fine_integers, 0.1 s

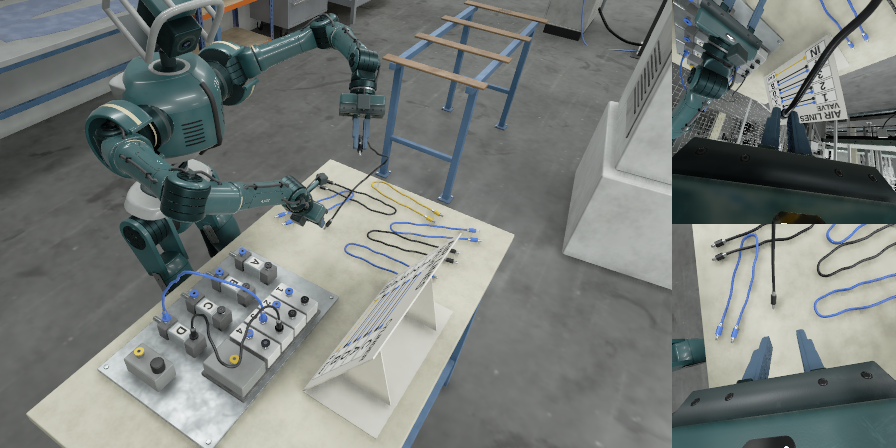R 443 18 119, 7 55 -83, 99 -13 0, 35. L 535 66 371, 28 -63 -73, 91 41 -1, 11. Base. Camera 877 -943 1038, -27 70 -66, 91 41 6
44258,1800,11938,-20241,-17707,-6077,3500,53538,6615,37081,13245,20670,-5403,1129,0,0,0

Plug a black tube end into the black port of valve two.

43702,5065,10466,-22193,-18574,-3861,3500,53546,6697,37087,13238,20668,-5413,0,0,0,0
